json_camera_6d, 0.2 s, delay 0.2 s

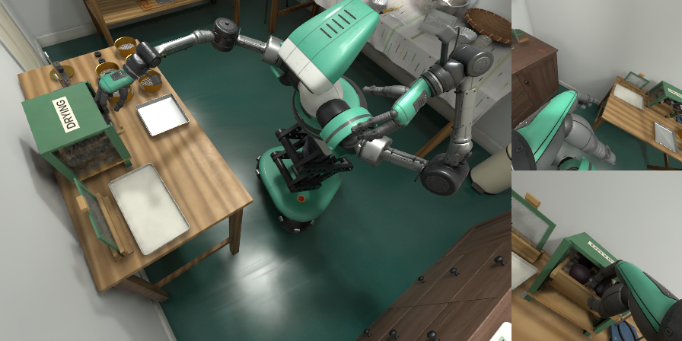R -492 -212 905, -42 66 63, -68 23 -70, 17, tips 16 31 125, 24 63 125, 6 62 125, -10 41 64, -22 39 58. L 259 -147 643, -72 -4 69, 32 -90 28, 96, tips 15 12 123, 21 -106 124, 4 -106 125, -13 -107 122, -28 -104 102. Base. Camera 891, 8 -50 -86
{"right": {"position": [-0.492, -0.212, 0.905], "rotation": [0.602, 0.719, -0.347, -0.678, 0.231, -0.698], "gripper": 0.017, "thumb": [0.016, 0.031, 0.125], "index": [0.024, 0.063, 0.125], "middle": [0.006, 0.062, 0.125], "ring": [-0.010, 0.041, 0.064], "little": [-0.022, 0.039, 0.058]}, "left": {"position": [0.259, -0.147, 0.643], "rotation": [-0.616, -0.425, -0.664, 0.322, -0.904, 0.280], "gripper": 0.096, "thumb": [0.015, 0.012, 0.123], "index": [0.021, -0.106, 0.124], "middle": [0.004, -0.106, 0.125], "ring": [-0.013, -0.107, 0.122], "little": [-0.028, -0.104, 0.102]}, "base": [0.000, 0.000, 0.000]}

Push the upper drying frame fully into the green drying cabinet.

{"right": {"position": [-0.467, -0.224, 0.905], "rotation": [0.570, 0.732, -0.374, -0.589, 0.047, -0.806], "gripper": 0.017, "thumb": [0.015, 0.031, 0.125], "index": [0.024, 0.063, 0.125], "middle": [0.007, 0.063, 0.125], "ring": [-0.010, 0.041, 0.066], "little": [-0.021, 0.039, 0.059]}, "left": {"position": [0.259, -0.147, 0.642], "rotation": [-0.615, -0.424, -0.664, 0.322, -0.904, 0.280], "gripper": 0.096, "thumb": [0.015, 0.012, 0.123], "index": [0.021, -0.106, 0.124], "middle": [0.004, -0.106, 0.125], "ring": [-0.013, -0.107, 0.122], "little": [-0.028, -0.104, 0.102]}, "base": [0.000, 0.000, 0.000]}
